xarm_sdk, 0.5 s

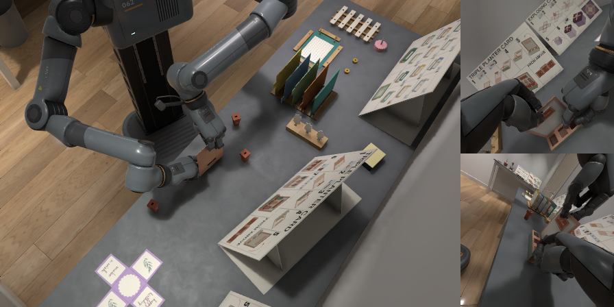R 537 -131 28, -5 17 -98, 5 98 17, 0, tips 35 77 95, 29 109 121, 6 40 64, -13 38 60. L 534 -48 141, 2 2 -100, -99 -16 -3, 0, tips 17 -41 123, 24 -55 124, 6 -54 124, -14 -43 56. Camera 1075 -305 1195, -40 24 -88, 52 85 0
right.set_servo_cartesian([536.6, -131.4, 28.3, 170.0, -3.2, 177.7])
right.set_gripper_position(0)
right.move_thumb(35.3, 77.1, 94.7)
right.move_index(29.4, 109.3, 120.9)
right.move_middle(5.6, 40.0, 64.4)
right.move_ring(-13.0, 37.6, 59.6)
left.set_servo_cartesian([533.7, -48.3, 141.4, -178.6, 0.8, -80.8])
left.set_gripper_position(0)
left.move_thumb(16.6, -40.8, 122.9)
left.move_index(24.2, -55.3, 124.4)
left.move_middle(5.6, -53.9, 124.0)
left.move_ring(-13.5, -42.7, 56.4)

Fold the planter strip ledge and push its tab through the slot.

right.set_servo_cartesian([537.3, -132.3, 33.3, 170.5, -3.2, 177.5])
right.move_thumb(35.5, 77.3, 94.2)
right.move_index(29.5, 109.0, 120.7)
right.move_middle(5.6, 40.0, 64.3)
right.move_ring(-12.8, 37.6, 59.6)
left.set_servo_cartesian([534.1, -47.6, 138.3, -178.8, 0.9, -80.8])
left.set_gripper_position(2)
left.move_thumb(17.6, -49.0, 120.1)
left.move_index(23.3, -48.7, 122.1)
left.move_middle(5.6, -51.0, 122.9)
left.move_ring(-13.5, -42.8, 56.4)
